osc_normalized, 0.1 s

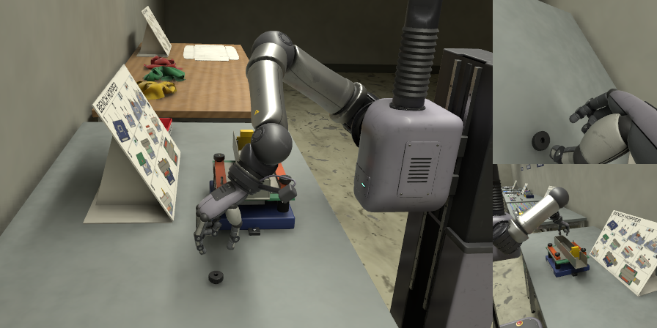R 436 175 75, 0 0 -100, 97 23 0, 23, tips 12 15 104, 13 64 105, 5 37 62, -8 34 55. Base. Camera 476 885 522, -11 -92 -38, -99 10 4

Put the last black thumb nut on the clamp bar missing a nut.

[0.000, 0.000, 0.000, 0.000, 0.000, 0.000, 0.44, 0.000, 0.000, 0.000, 0.000, 0.000, 0.000, 0.000, 0.000, 0.000, 0.000, 0.000, 0.000, 0.000, 0.000, 0.000]
